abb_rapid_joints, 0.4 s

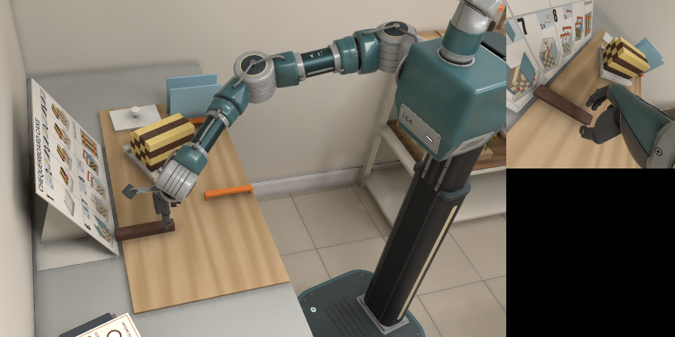R joints 76 22 -101 53 67 -92 138, 639 -216 68, 2 10 -99, -19 -98 -10, 40, tips 15 19 125, 24 74 125, 6 74 125, -10 40 66, -21 39 60. Torso joints 765. Base. Camera 975 659 1128, -41 -61 -68, -87 48 10
MoveAbsJ [76.3,22.0,-100.8,53.4,66.8,-92.1,137.6], vmax, fine, tool0;
g_MoveTo 40.0;
Set_thumb [15.0,19.1,124.5];
Set_index [23.7,74.1,125.3];
Set_middle [6.4,74.1,125.0];
Set_ring [-9.7,40.3,66.2];
Set_little [-21.0,38.9,59.6];
Set_torso [765.2];
Set_base [0.0,0.0,0.0];

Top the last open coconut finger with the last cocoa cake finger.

MoveAbsJ [73.3,21.2,-100.6,50.0,65.6,-88.6,136.0], vmax, fine, tool0;
g_MoveTo 29.2;
Set_thumb [15.0,25.1,124.5];
Set_index [23.6,69.1,125.3];
Set_middle [6.4,69.1,125.0];
Set_little [-20.8,38.8,59.7];
